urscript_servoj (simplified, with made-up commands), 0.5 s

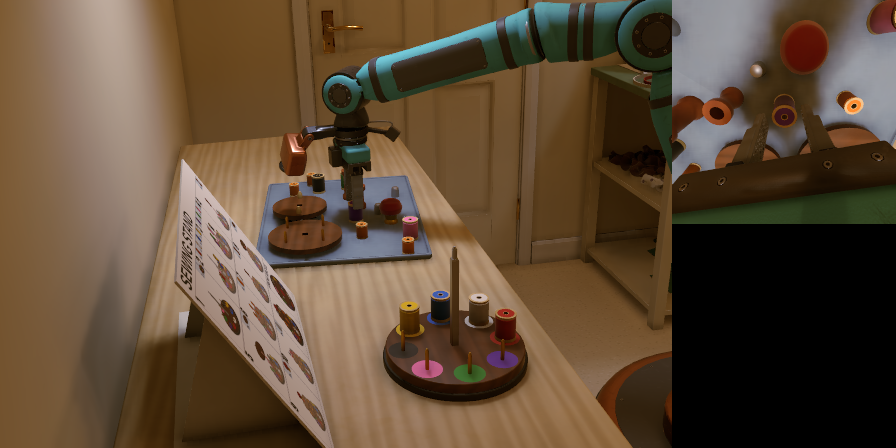R joints 52 16 90 0 73 -37, 522 -594 56, 0 1 -100, 27 96 1, 42. Camera 1229 633 601, -44 -81 -39, -87 50 -6
servoj([0.9122, 0.2863, 1.5757, 0.0077, 1.2806, -0.6458])
rq_move(158)

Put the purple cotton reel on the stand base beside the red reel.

servoj([0.9117, 0.2912, 1.5954, 0.0073, 1.2588, -0.6455])
rq_move(200)
